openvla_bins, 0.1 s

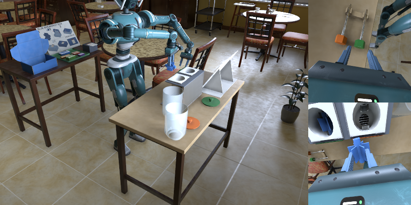R 121 -287 1867, -1 86 52, -47 45 -76, 34. L 276 -353 2439, -34 94 -5, -85 -28 45, 49. Base. Camera 1009, 1 -86 -51

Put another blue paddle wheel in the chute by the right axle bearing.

138 135 116 128 132 129 0 128 128 128 128 128 128 114 128 128 128
